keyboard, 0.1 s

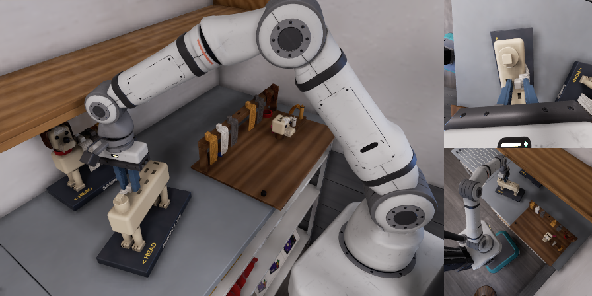R -233 522 560, 0 100 0, -95 0 30, 22. Base. Camera 699, -1 60 80, 100 2 0

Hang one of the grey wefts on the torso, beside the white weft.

> r4 z6
